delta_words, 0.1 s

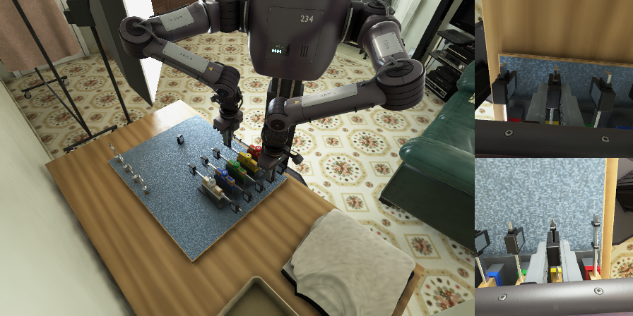R -37 674 746, -5 100 4, 71 1 71, 14. L 123 707 586, 0 100 0, -71 1 -70, 14. Base. Camera 1542, 0 73 69, 100 0 0

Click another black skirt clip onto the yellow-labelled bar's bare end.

R left 2 down 4 away 2 tipnear 2 tipright 2 close 14 L left 1 away 1 tipaway 0 close 14 B500500500
